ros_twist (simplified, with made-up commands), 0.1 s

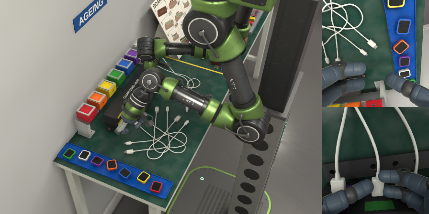R 426 -98 33, -3 10 -99, -13 99 10, 8, tips 0 -11 128, 12 12 130, -12 16 131. L 312 286 174, 19 -6 -98, 29 96 0, 25, tips 0 22 130, 12 -21 131, -12 -21 131. Base. Camera -217 1101 1292, 31 -62 -72, -90 -44 0

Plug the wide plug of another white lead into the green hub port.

right_twist: {linear: {x: -0.032, y: -0.004, z: -0.004}, angular: {x: 0.00, y: 0.00, z: 0.00}}
right_gripper: {position: 0.000}
right_thumb: {thumb_x: 0.000, thumb_y: 0.000, thumb_z: 0.000}
right_index: {index_x: 0.000, index_y: 0.000, index_z: 0.000}
right_middle: {middle_x: 0.000, middle_y: 0.000, middle_z: 0.000}
left_twist: {linear: {x: 0.000, y: 0.000, z: 0.000}, angular: {x: 0.00, y: 0.00, z: 0.00}}
left_gripper: {position: 0.025}
left_thumb: {thumb_x: 0.000, thumb_y: 0.000, thumb_z: 0.000}
left_index: {index_x: 0.000, index_y: 0.000, index_z: 0.000}
left_middle: {middle_x: 0.000, middle_y: 0.000, middle_z: 0.000}
cmd_vel: {linear: {x: 0.000, y: 0.000}, angular: {z: 0.00}}
